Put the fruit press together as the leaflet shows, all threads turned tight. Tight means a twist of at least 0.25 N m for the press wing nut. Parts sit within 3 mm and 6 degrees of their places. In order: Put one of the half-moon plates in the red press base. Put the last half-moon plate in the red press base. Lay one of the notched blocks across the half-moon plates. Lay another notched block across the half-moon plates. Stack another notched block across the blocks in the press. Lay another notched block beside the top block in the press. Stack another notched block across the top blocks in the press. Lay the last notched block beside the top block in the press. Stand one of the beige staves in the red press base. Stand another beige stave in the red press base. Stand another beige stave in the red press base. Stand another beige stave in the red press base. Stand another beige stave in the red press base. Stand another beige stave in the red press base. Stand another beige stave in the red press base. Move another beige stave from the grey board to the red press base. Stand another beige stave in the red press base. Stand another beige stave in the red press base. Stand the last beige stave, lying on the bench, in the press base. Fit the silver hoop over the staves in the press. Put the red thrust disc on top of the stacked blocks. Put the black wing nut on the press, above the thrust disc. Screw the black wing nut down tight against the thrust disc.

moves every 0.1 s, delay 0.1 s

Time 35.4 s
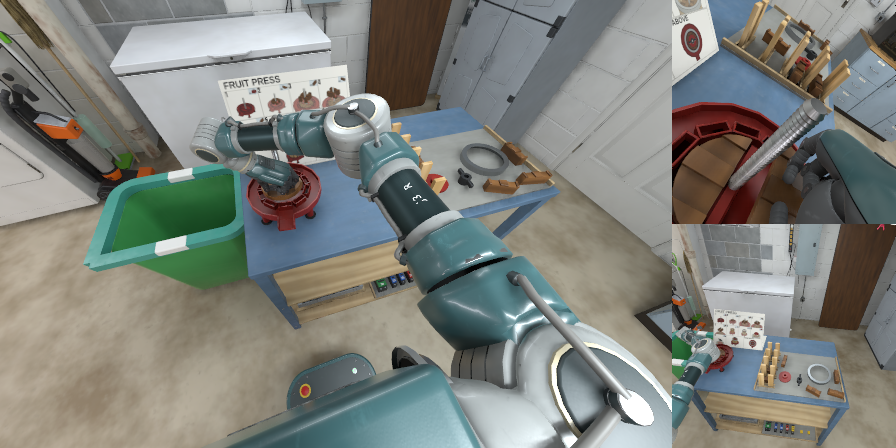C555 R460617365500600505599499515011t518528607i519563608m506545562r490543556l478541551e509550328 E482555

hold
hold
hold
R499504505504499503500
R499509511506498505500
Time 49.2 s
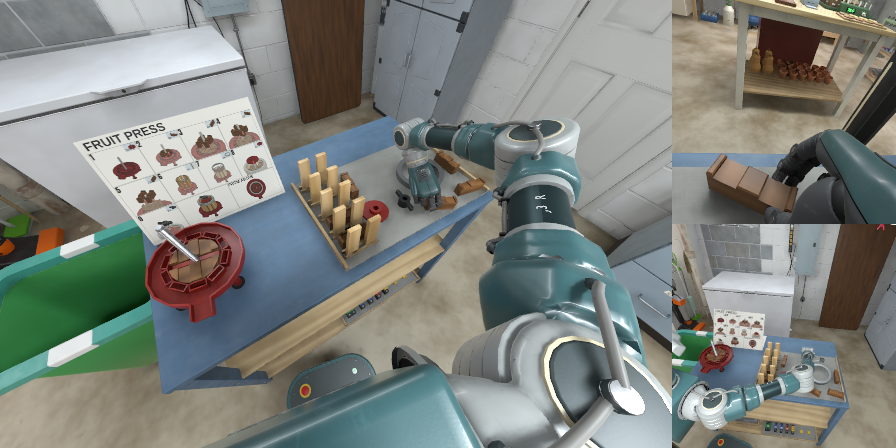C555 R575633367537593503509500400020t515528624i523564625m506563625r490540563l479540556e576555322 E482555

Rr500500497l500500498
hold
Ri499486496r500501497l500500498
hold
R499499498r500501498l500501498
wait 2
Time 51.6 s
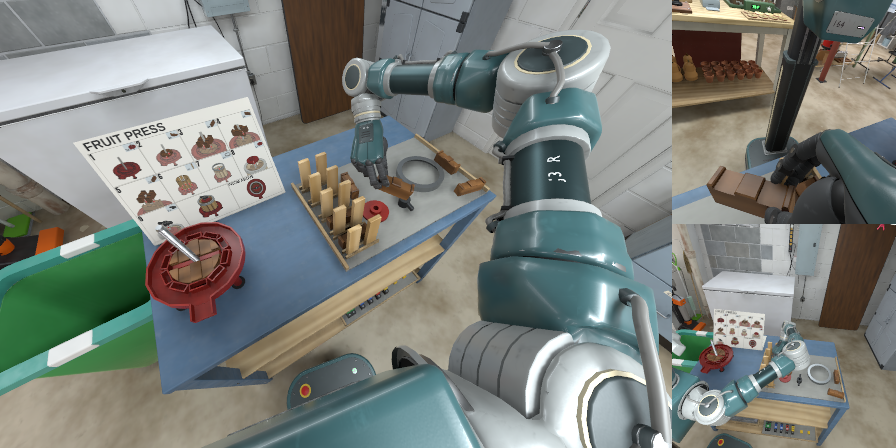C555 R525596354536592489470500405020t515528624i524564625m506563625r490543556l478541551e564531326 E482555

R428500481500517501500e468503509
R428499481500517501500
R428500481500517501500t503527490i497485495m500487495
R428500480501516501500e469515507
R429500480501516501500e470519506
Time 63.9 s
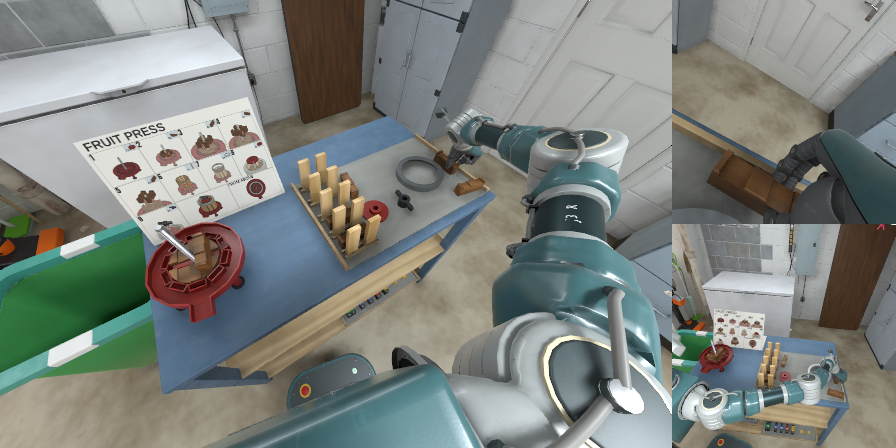C555 R605632411494599511589501545023t515526625i524565626m507564626r490540566l478539559e586554315 E482555

Rt503530489i498486496m499486494
Rr500500497l501500497
Rt503528490r500500497l501500498
Ri498486495r500500497l500500498
Rr500500497l500500498
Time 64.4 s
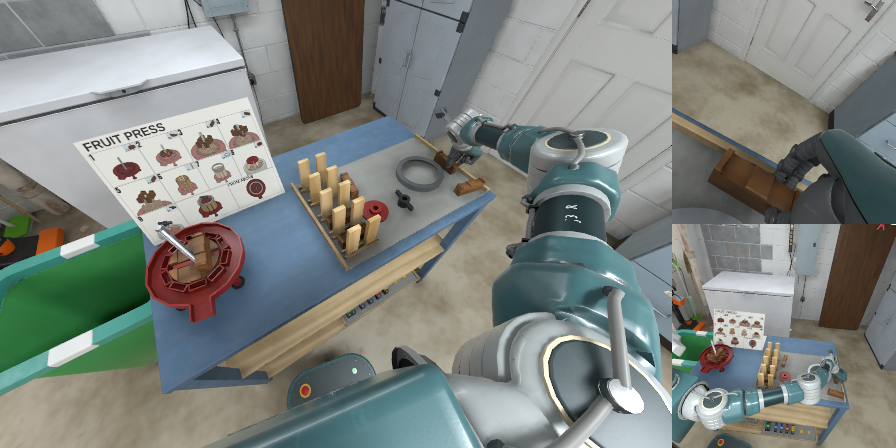C555 R605632411494599511589501545020t515529624i523564625m506564625r490540562l479539555e586554315 E482555

hold
Rr500501497l500501498
hold
R500498497
Rr499501498l500501499
hold
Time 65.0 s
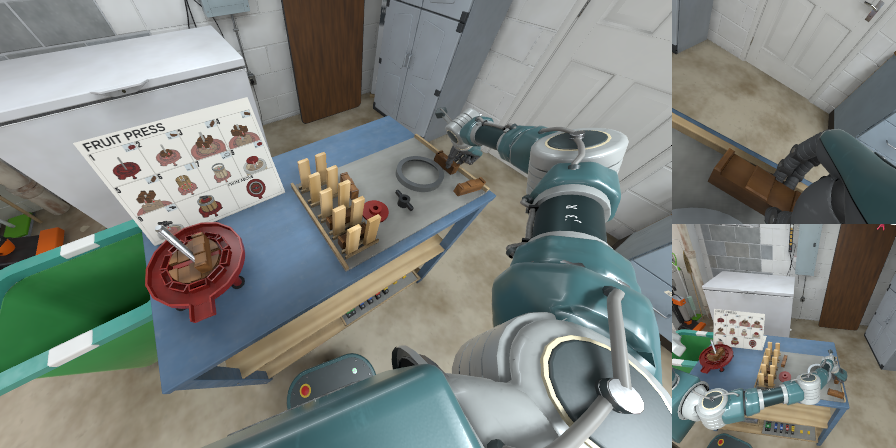C555 R605632411494599511589501545020t515529624i523564625m506564625r490541558l479540552e587554315 E482555

hold
R498484498r500502499l500501499
R495468496501498499500
R482457490501492500500
R466457482500486500500e523478479
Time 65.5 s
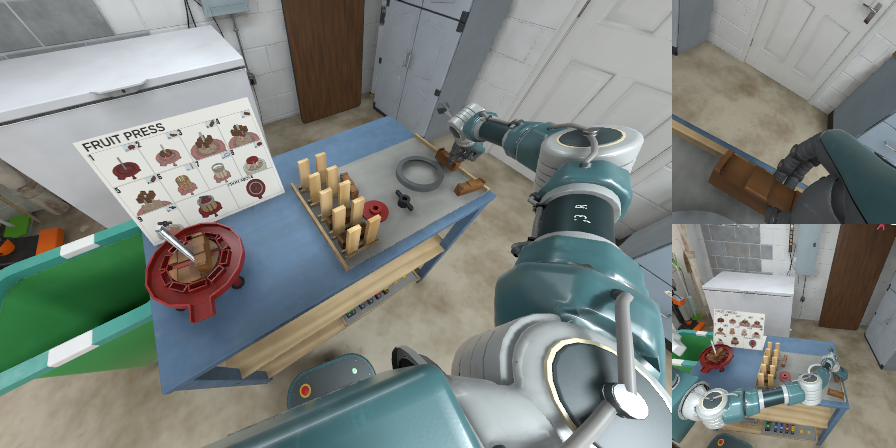C555 R605628411494599511589500545020t515529624i523564625m506564625r490542556l478542551e589551313 E482555

R450465476500479500500e523481478
R440476472499475500500
R436482470499473500500
R435483470499472501500
R435483469499472501500
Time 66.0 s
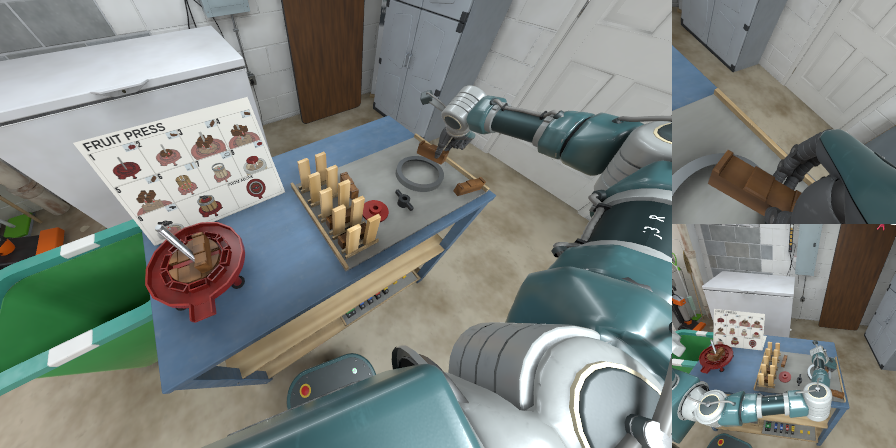C555 R580610400492599509568499574020t515529624i523564625m506564625r490543556l478542551e601544302 E482555

R435482469499472501500
R435483469500472501500e502496497
R434482470500472501500e499492500
R434483470499472500500
R434482470499472500500
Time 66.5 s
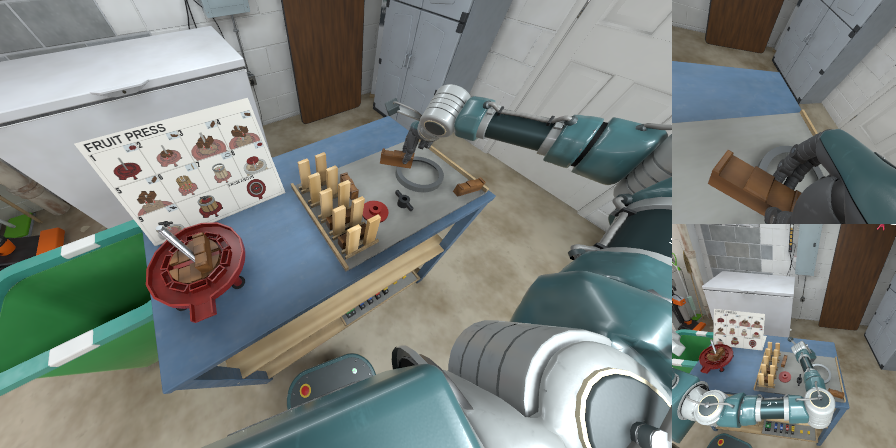C555 R548602385488599504525499597020t515529624i523564625m506564625r490543556l478542551e603542298 E482555

R435482470499472501500
R435482470500472501500t502528489
R435483470500472501500e483488517
R435482469499472500500e480485519
R435482470499472500500e476486521
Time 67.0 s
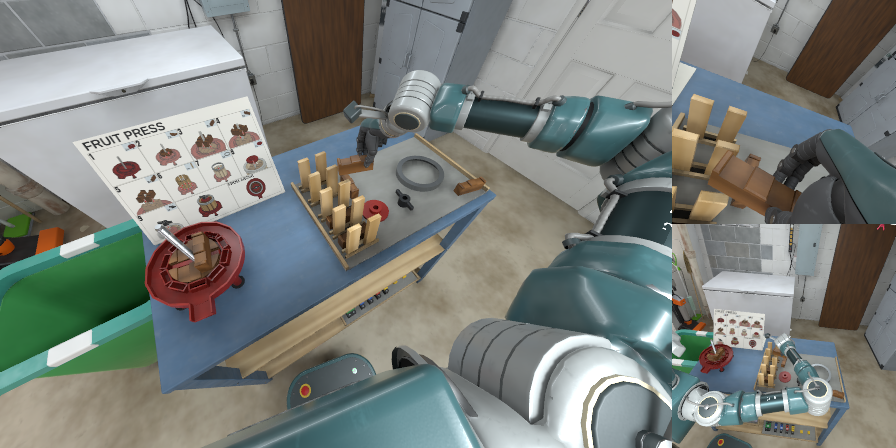C555 R515593371488599498477500597020t515529624i523564625m506564625r490543556l478542551e597538305 E482555

R435482470500473501500e471487522
R435482470500473501500e467487523
R435482470500473501500e463487523
R435482470499473501500e459489523
R435482470499473501500e456491522
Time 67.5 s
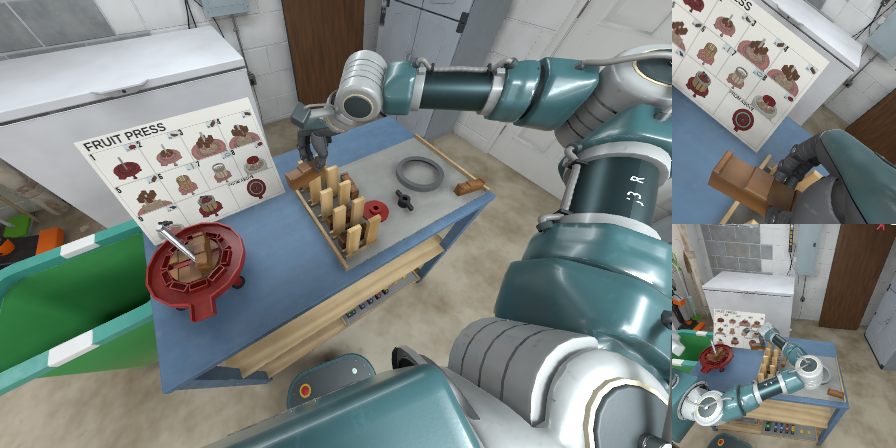C555 R482584356491599492434500575020t515529624i523564625m506564625r490543556l478542551e582530317 E482555

R436482469500473500500e451494521
R436482469500473500500e448496519
R436483469500473501500e444498516
R435483469500473501500e441501513
R435482469500473501500e436505510
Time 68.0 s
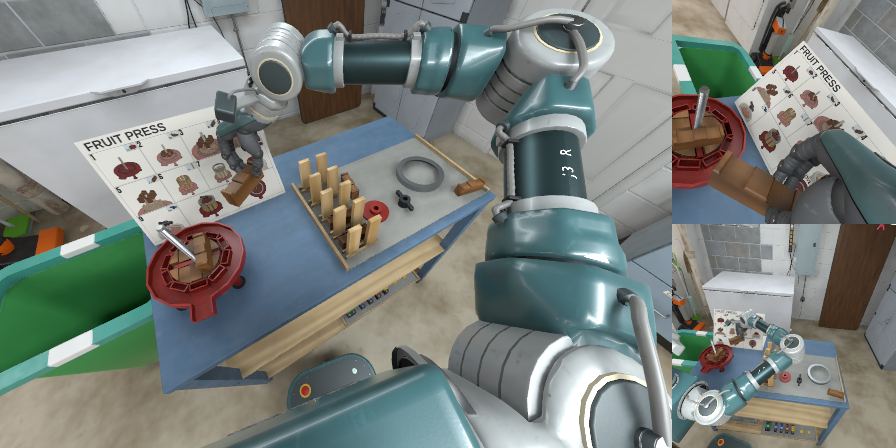C555 R453576342496599489408501540020t515529624i523564625m506564625r490543556l478542551e556526327 E482555

R435482469500472501500e431508506
R436483469500472500500e428508499
R436487469500473500500e425509492
R439498470500475501500e426514487
R445513473500477501500e432521483
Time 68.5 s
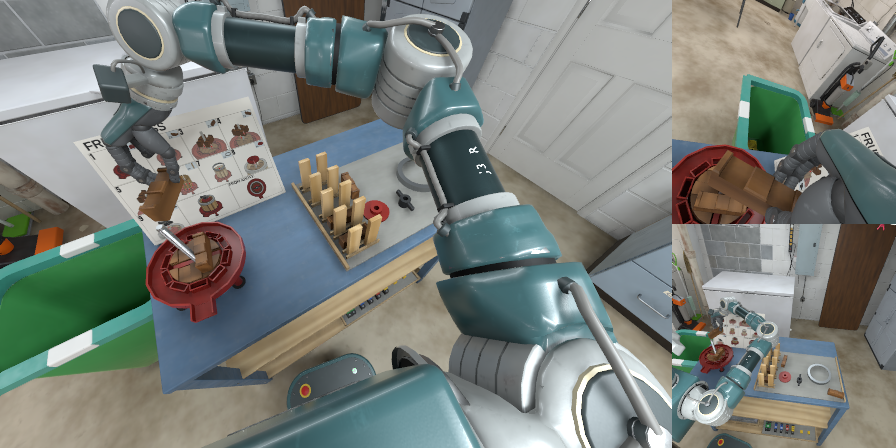C555 R417567326502599488401501487020t515529624i523564625m506564625r490543556l478542551e520529329 E482555

R460532480500483501500e450528486
R476546487500489500500e469530491
R490554494e488530497
R498556498e498530501
R501557499500500501500e501532503
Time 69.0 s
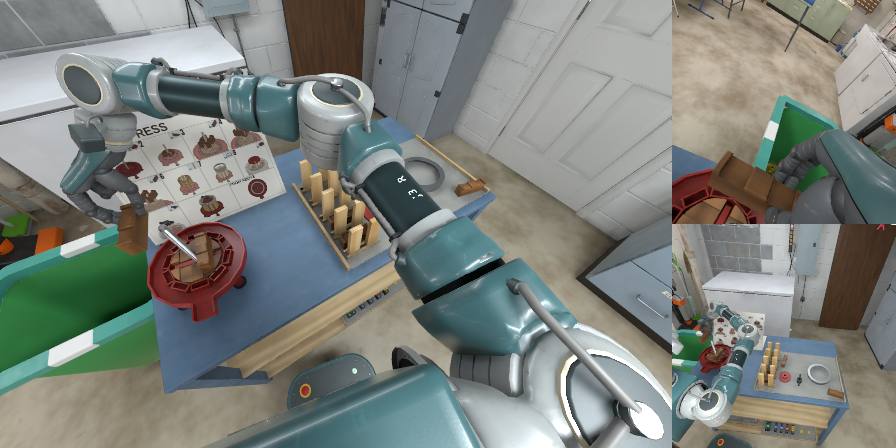C555 R399584318505599488408501462020t515529624i523564625m506564625r490543556l478542551e498541323 E482555

R501554499
R501549498
R500536499
R501520499501500500500
hold
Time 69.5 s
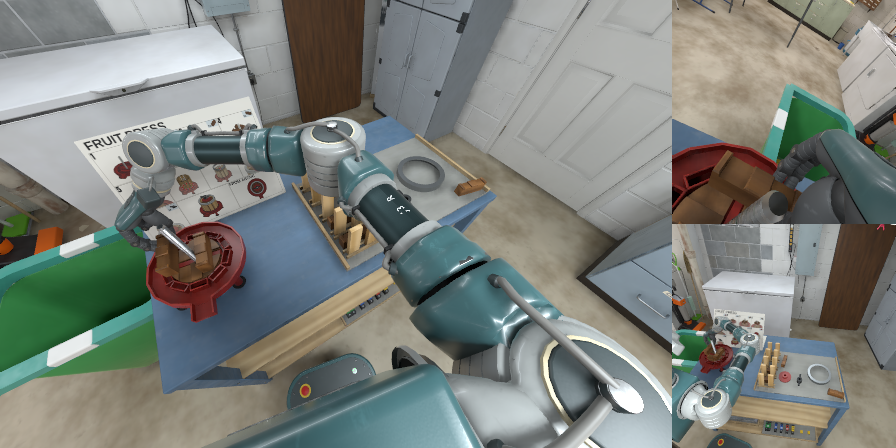C555 R399609318505599488408500462020t515529624i523564625m506564625r490543556l478542551e498556323 E482555

hold
R500499499
R501500499
R503505500500500495500
R506509502500500491500
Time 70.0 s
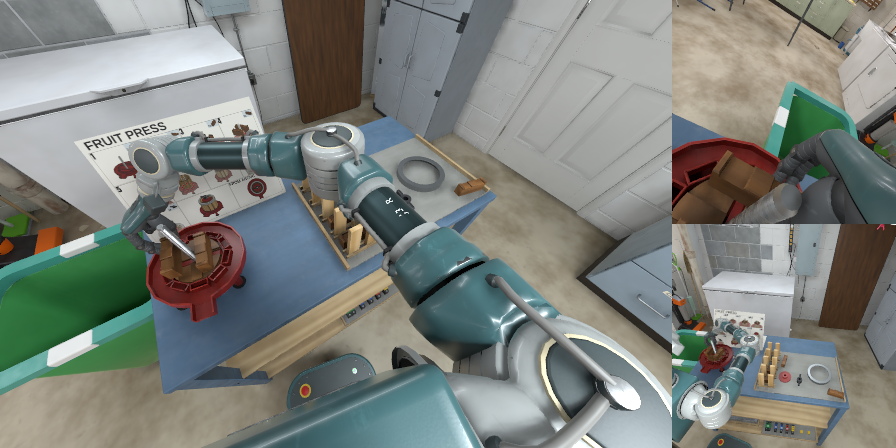C555 R400611318505599489408500462020t515529624i523564625m506564625r490543556l478542551e498557323 E482555

R505510501500500493500
R503508500500500497500
R501505498
R499502498
R499500499500500502500
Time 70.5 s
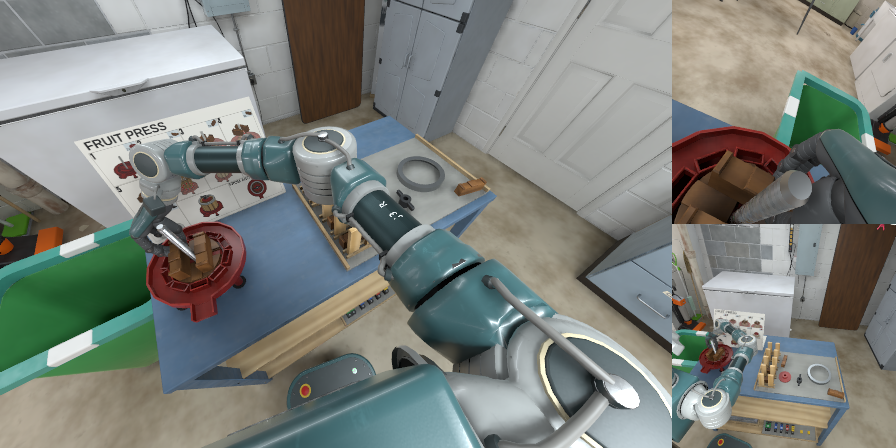C555 R401615319513598488408508461020t515529624i523564625m506564625r490543556l478542551e496558322 E482555

R501500500498500504500
R504500501497500507500
R504501500497500507500e512506506
R504502500498500505500e508504504
R502503499e503503501
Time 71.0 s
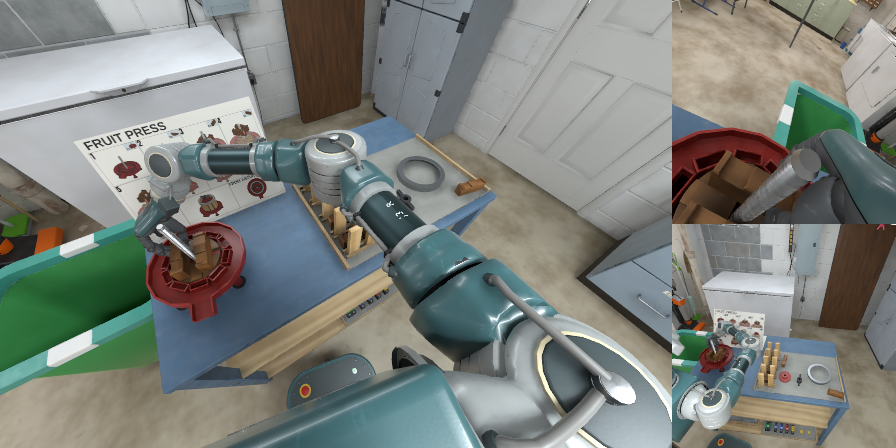C555 R402616319505599485408499461020t514529624i523564625m506564625r490543556l478542551e500560324 E482555

Re501505499
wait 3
Rt501521493i499489497m500490496
R500499498t500507498i500496499m500496499
Rt500499500i500501500m500501500
R500497498t500499500i500501500
R500485499t500499500i500502500m500502500
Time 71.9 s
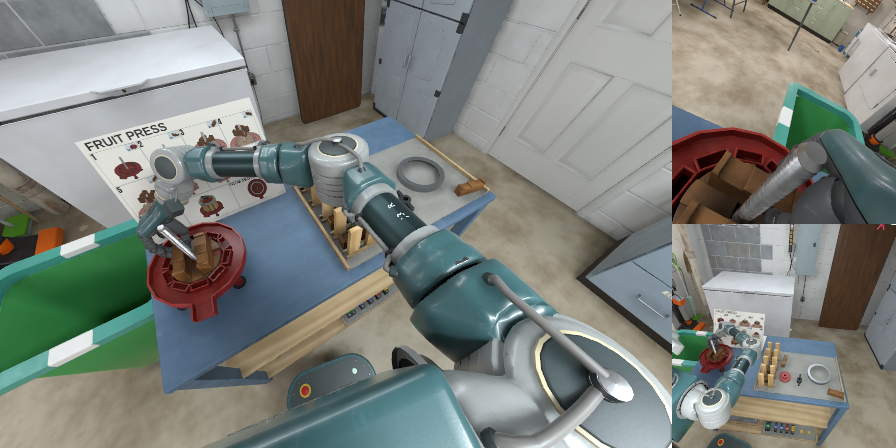C555 R402617319504599484408498461022t514527624i523564625m506564626r490543556l478542551e501562324 E482555

R500471499t500501500i499500500m500500499
R500455499t500498500i500503500m500503500e501476503
R500446498t500493500i500508500m500508500r500499502l500499501e501470502
R501439500i501507500r500498506l501498505
R504439501500501499500r500498504l500498504
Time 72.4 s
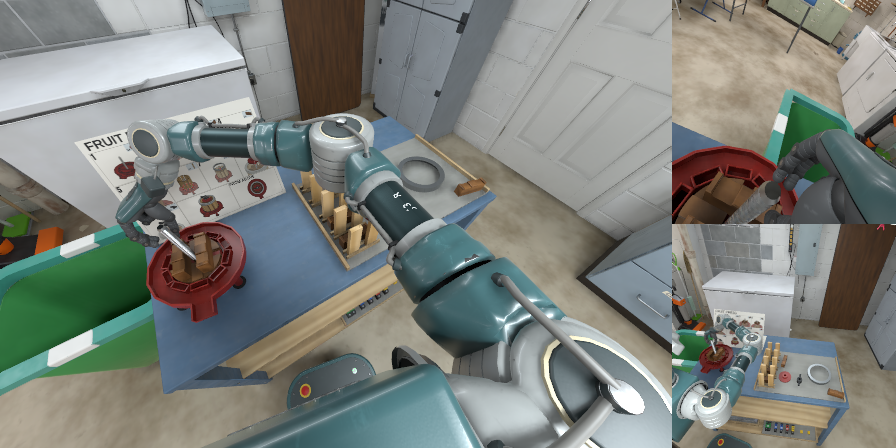C555 R402601319504599485408498461030t514524624i523569625m506569625r490543556l478542551e501553325 E482555

R515443504500503499500t501499500r500497504l500500504e514468504
R529449508500506500500i500501500r500498504l500499504e531468509
R548467515500510500500l501499504
R562486519500513500500
R568503522500515500500r500501501e576497513
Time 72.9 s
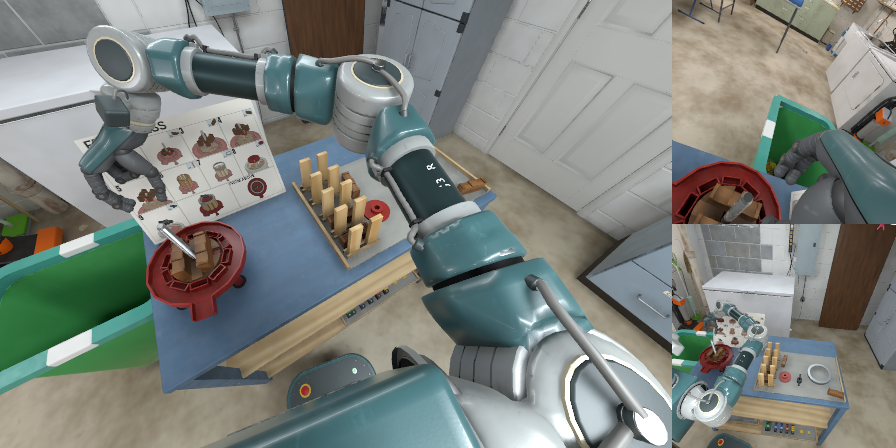C555 R413573322503599485405498469039t515520624i523574625m506574625r490539564l478539558e514536329 E482555

R569511521500515500500r500501501e575502507
R568515521500514499500r500501501l500500501e572505500
R567517520500514499500e571506493
R566515521500515499500r500500501
R567514521500515499500
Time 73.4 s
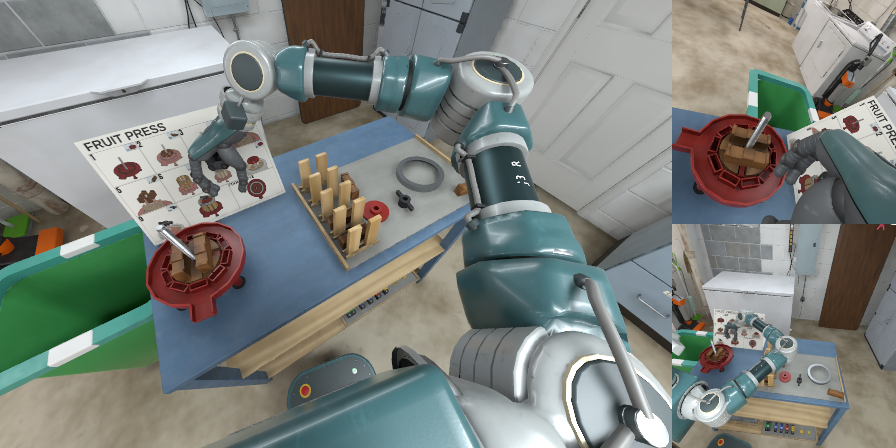C555 R448579333499599485400498494039t515520624i523574625m506574625r490540565l478539560e552537330 E482555

R567515521500515499500
R567515521500514499500e559510473
R567515520500514499500e555509469
R567515521501514499500e552508465
R567515521501515499500e547509463
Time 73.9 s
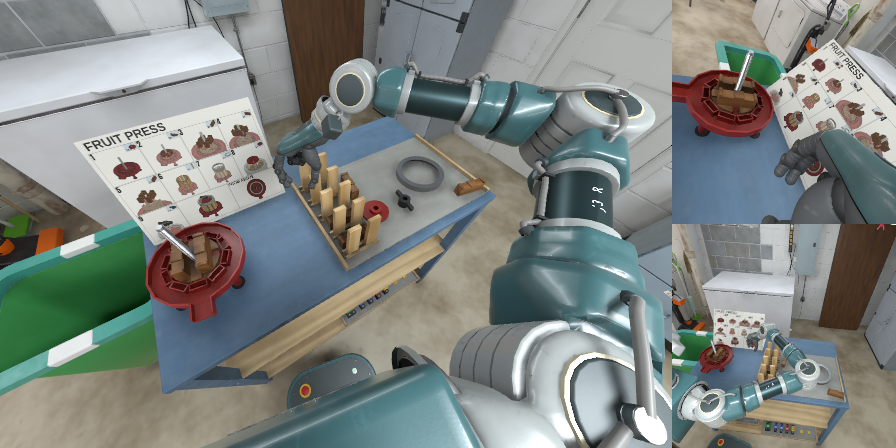C555 R482587344495599486402498521039t515520624i523574625m506574625r490540566l478539560e584542318 E482555

R567514521500515499500e542509462
R566515520500515499500
R566515521500514499500
R567515521500514499500
R567514521500515499500
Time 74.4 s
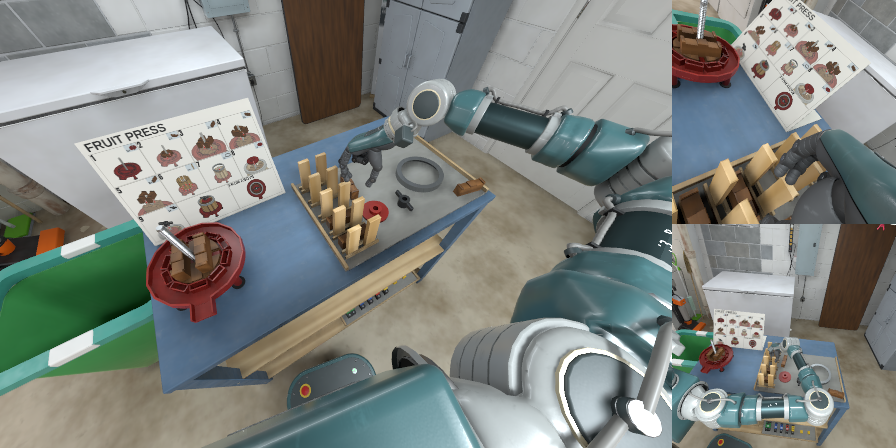C555 R516595356492599488411499546039t515520624i523574625m506574625r490540566l478539560e604547299 E482555

R567515521500515499500
R567514521501515499500
R567514521501515499500
R567514521501515499500
R567515521500515499500
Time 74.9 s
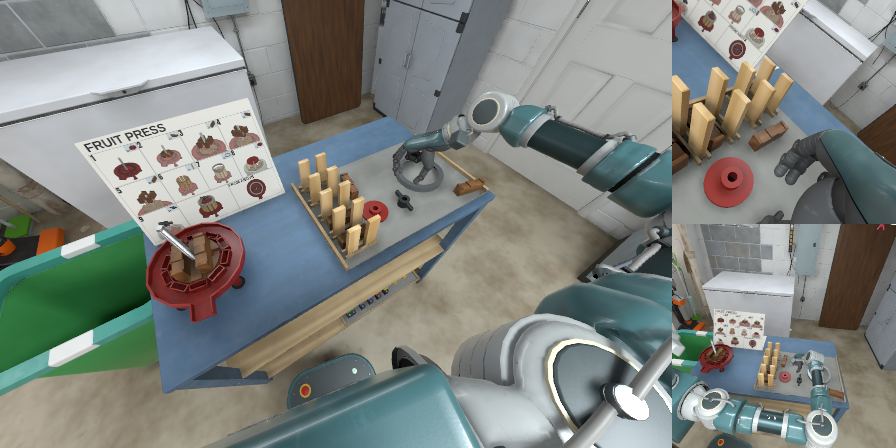C555 R551603367490599491426499567039t515520624i523574625m506574625r490540566l478539560e612550284 E482555

R567515521500515499500
R567515520500515499500
R566514520501514499500
R566514521501514499500
R566514521500515499500
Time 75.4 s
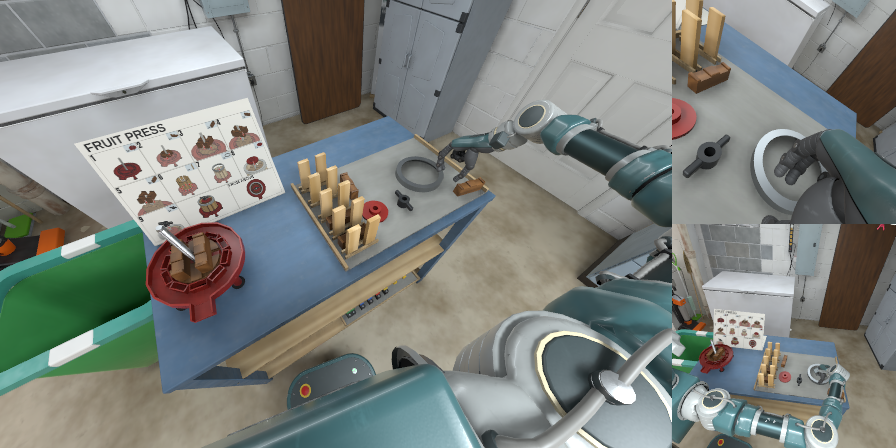C555 R586611378488599493446500584039t515520624i523574625m506574625r490540566l478539560e613550282 E482555

R565515520500515499500
R559516518501513499500
R541521513501509498500e484506526
R521524506500505498500
R507515502501502499500
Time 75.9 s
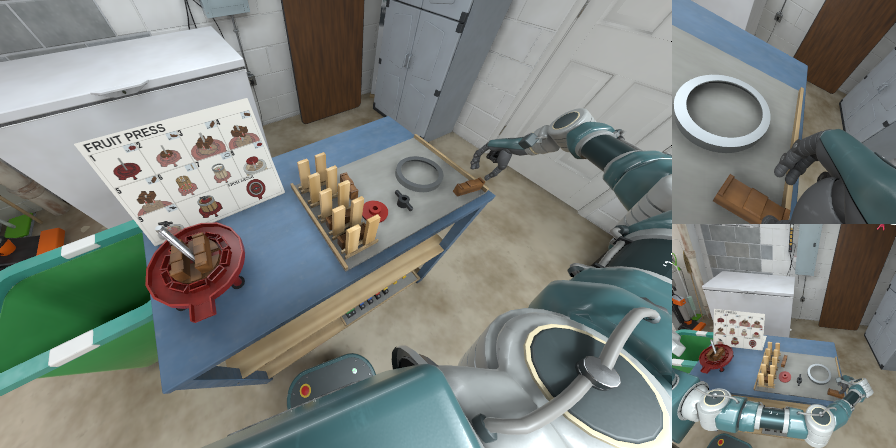C555 R617620387487599496467500594039t515520624i523574625m506574625r490540566l478539560e608554292 E482555

hold
hold
hold
hold
hold
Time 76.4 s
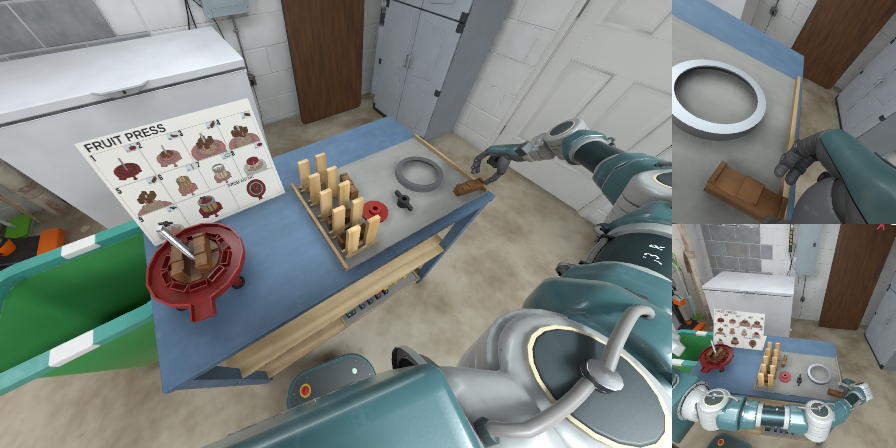C555 R619625388488599497469500595039t515520624i523574625m506574625r490540566l478539560e606555294 E482555

R497499499
hold
hold
hold
R499507498
R500514499
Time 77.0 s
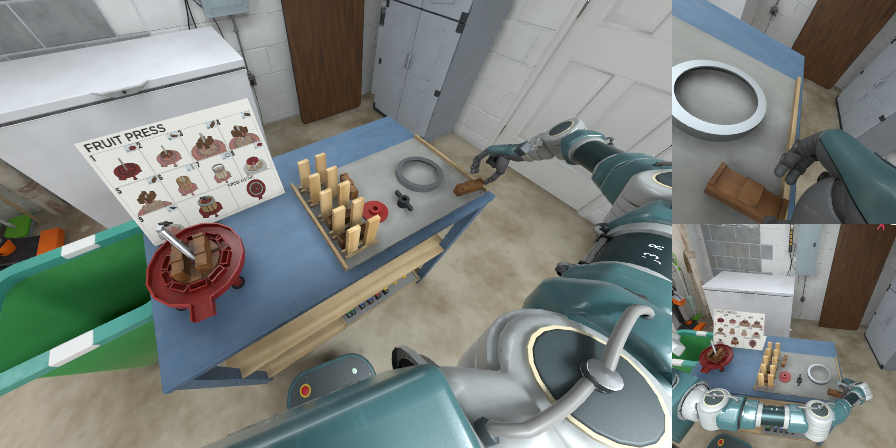C555 R619625388488599497468500595039t515520624i523574625m506574625r490540566l478539560e606555294 E482555

R500518499
R499515498
R498509497
hold
hold
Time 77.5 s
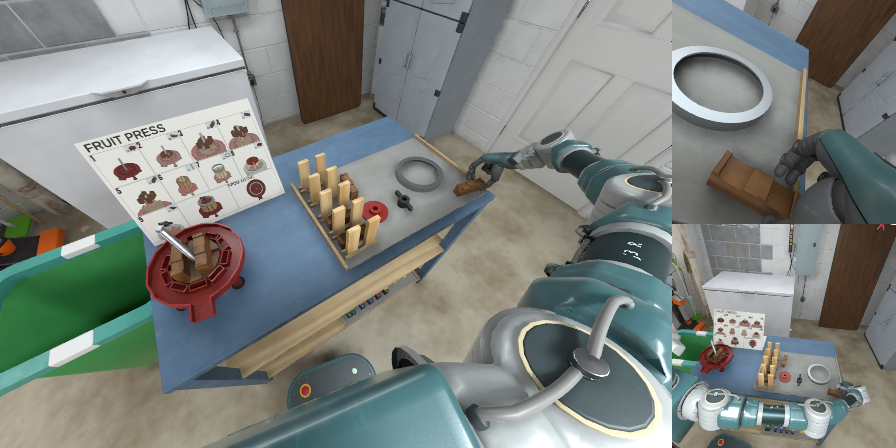C555 R619632388488599496468500595039t515520624i523574625m506574625r490540566l478539560e604559297 E482555

Rt500503500i500497500m500497500
R499499498t500505500i500495500m500495500
Rt500505500i500495500m500495500
Rt500504500i500495500m500495500
Rt500504500i500495500m500495500
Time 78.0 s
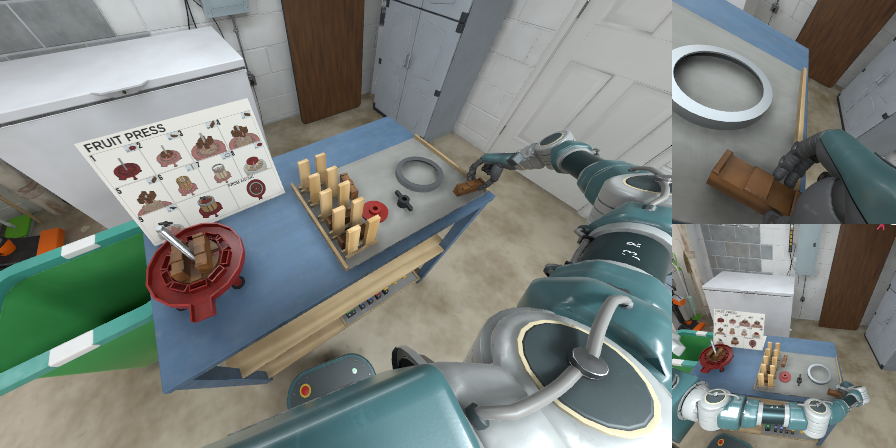C555 R619633389488599497468500595029t515525624i523569625m506569625r490540566l478539560e604559297 E482555

Rt500504500i500495500m500495500
Rt500504500i500495500m500495500
Rt500501500i500499500m500499500
Rt501512497i499495498m500495498r500501499l501500498
Rt502523492i499490496m499490495r500500497l501500497
Rt503529489i498486495m499487494
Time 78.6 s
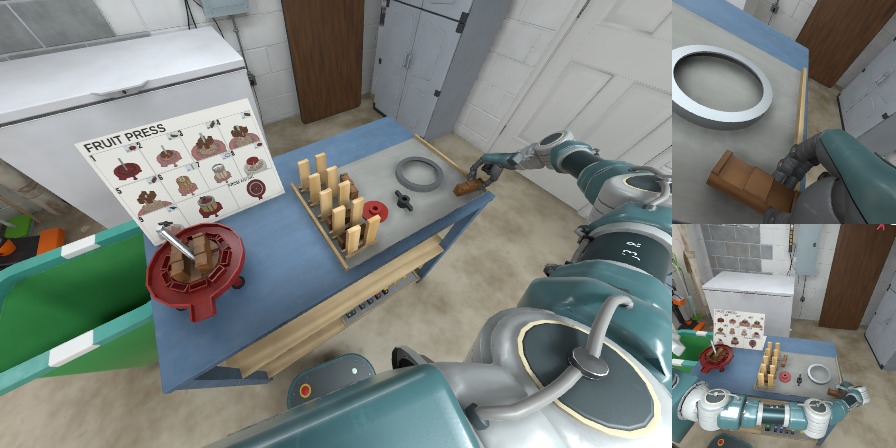C555 R619632389488599496468500595022t515527625i523564625m507564626r490540565l479539559e604559297 E482555

Rr500500497l501500497
Ri498485495m499486494r500500497
Rr500500497l501501498
Rr500500497l500500498
hold
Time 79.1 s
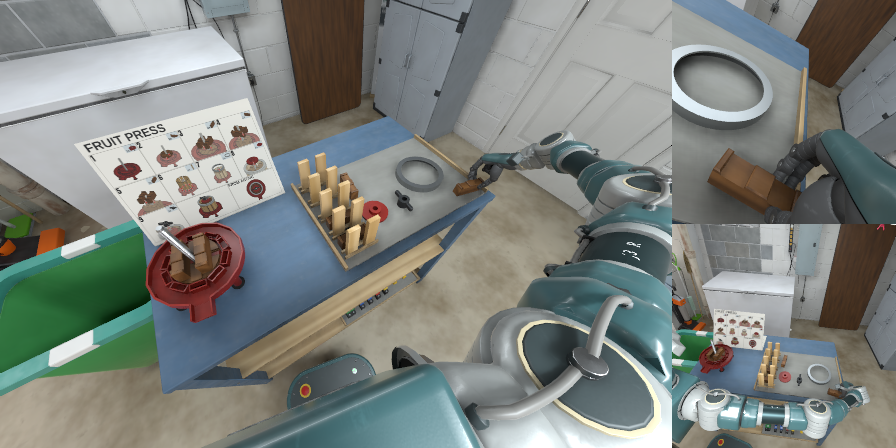C555 R619633388488599496468500595020t515529624i524564625m505564625r490540560l479539555e604559297 E482555

Rt502527490m500486494r500501497l500500498
R499498498
hold
Rr499501498l500501499
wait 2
R498485498r500502499l500501499
R498470498
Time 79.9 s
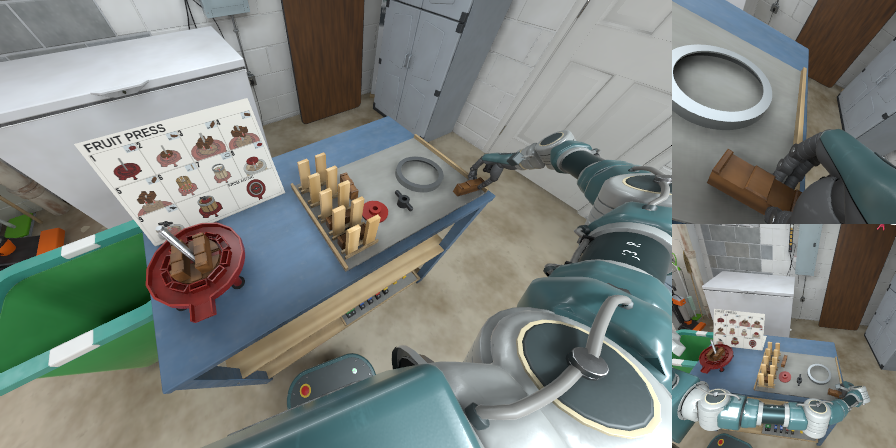C555 R619632389488599497469500595020t515529624i524564625m506564625r490541557l479540552e604559297 E482555

R497454497
R494447495
R483445492499500500500
R471448487
R454459481
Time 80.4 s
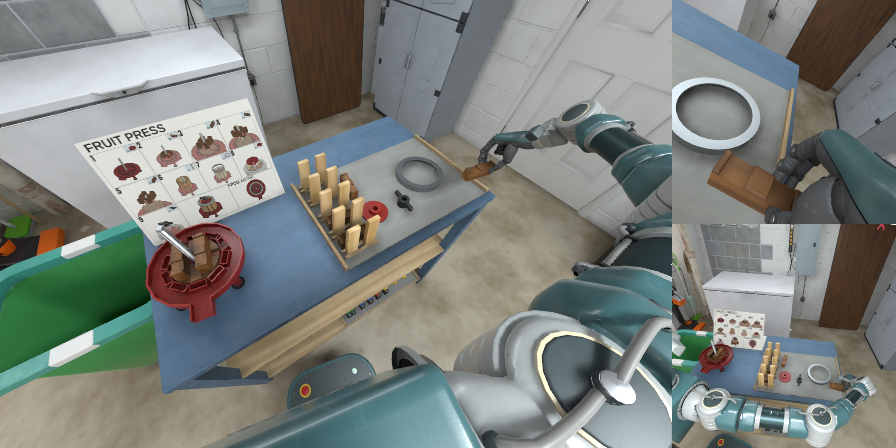C555 R617611387488599496469500595020t515529624i524564625m506564625r490543556l478541551e609551289 E482555

R442472475500499500500
R434485472
R432493471e507502480
R431497471e505503487
R431497471500499501500e502502493
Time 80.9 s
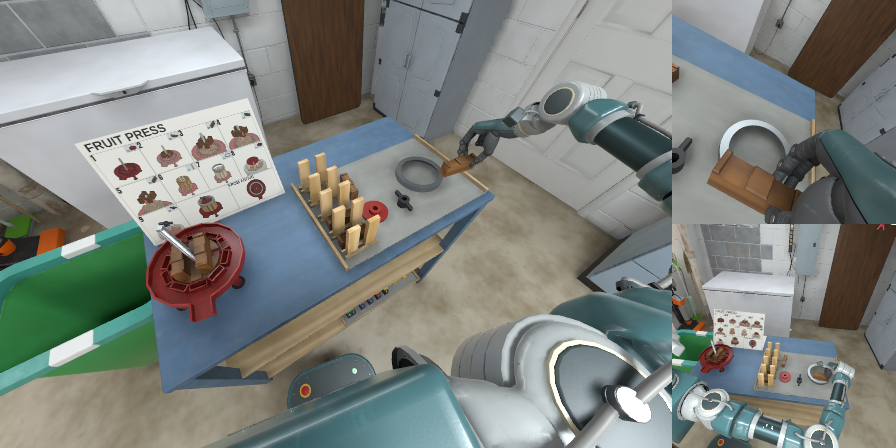C554 R588598376489599496468500595020t515529624i524564625m506564625r490543556l478541551e616549275 E482555

R431496471e500500499
R431496471e498500505
R431497472499499501500
R432497472
R432497471500499500500
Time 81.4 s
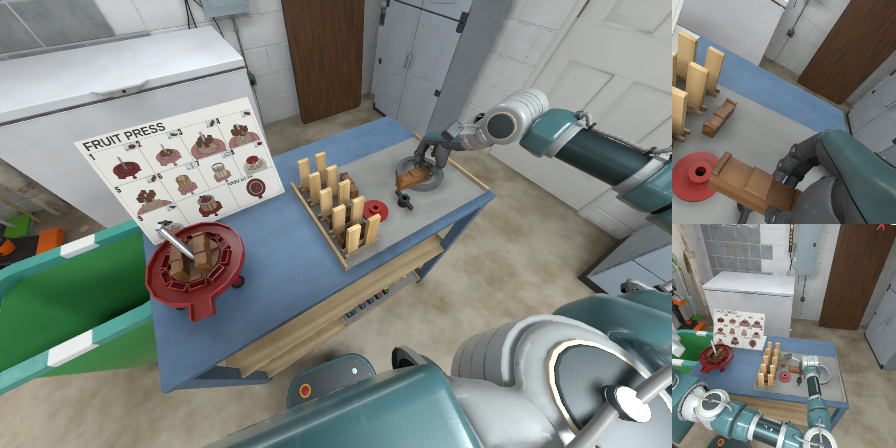C554 R553596363489599496467500594020t515529624i524564625m506564625r490543556l478541551e616549275 E482555

R432496471500499500500e487497530
R431496471
R432496471500499501500
R432497471
R432496472500499500500
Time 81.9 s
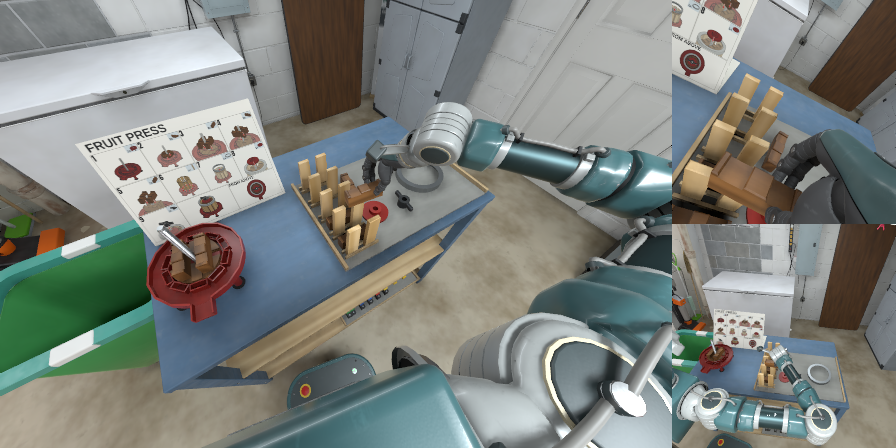C554 R519596349489599496465500594020t515529624i524564625m506564625r490543556l478541551e608550293 E482555

R431496471
R432497471
R432497471500499500500
R432496471
R432496471
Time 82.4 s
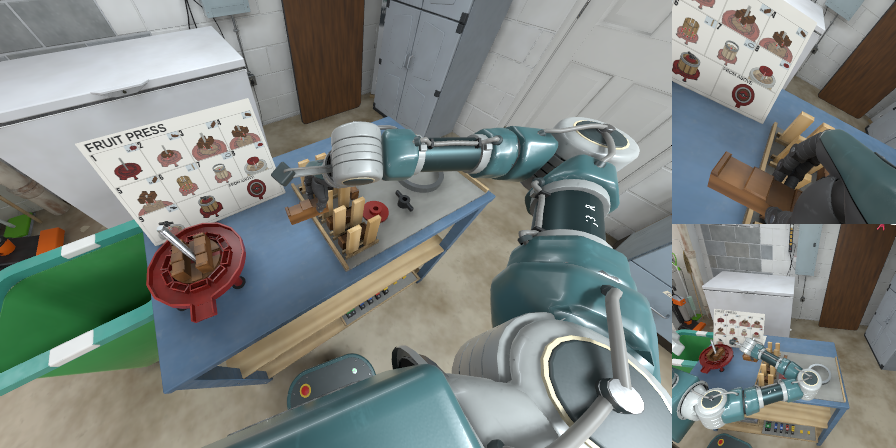C555 R485595335489599496464500593020t515529624i524564625m506564625r490543556l478541551e582552319 E482555

R432496471500499501500
R432497471
R432497471500499500500
R432497471501499500500
R433498471
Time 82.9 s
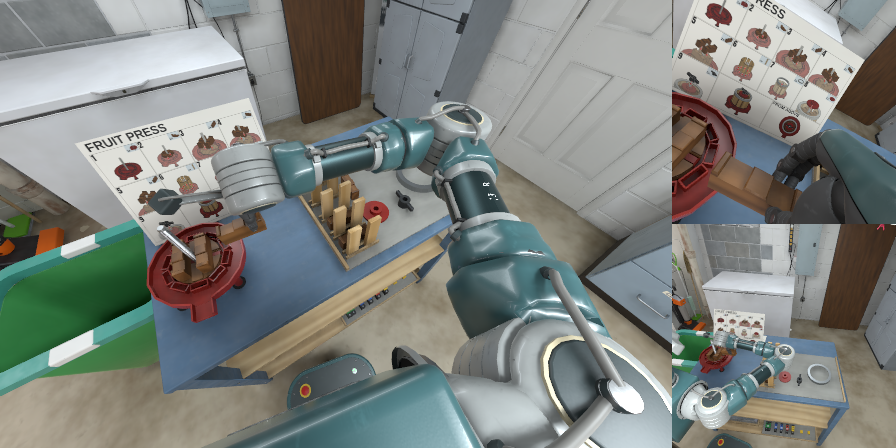C555 R450593321489599495463501593020t515529624i524564625m506564625r490543556l478541551e541554333 E482555

R437505472
R445514476500499500500
R464524484
R483528492
R497520498
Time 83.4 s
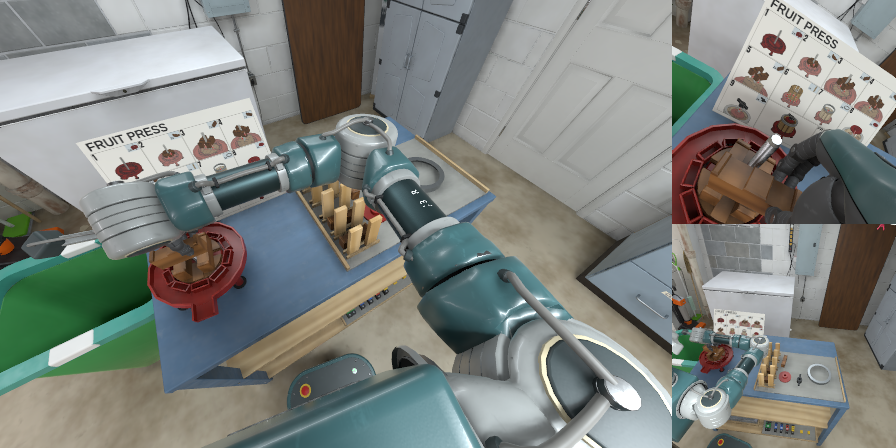C554 R422598310490599495462501592020t515529624i524564625m506564625r490543556l478541551e510557328 E482555

hold
hold
hold
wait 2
R500500499
R501501499
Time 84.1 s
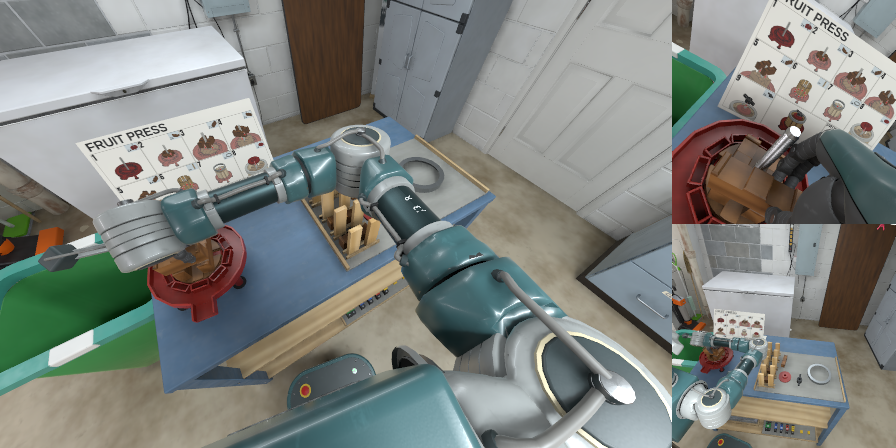C555 R421603310489599495462500592020t515529624i524564625m506564625r490543556l478541551e509560328 E482555

hold
hold
hold
R498503504500500504500
R497507507499501507500
R498510507499501507500
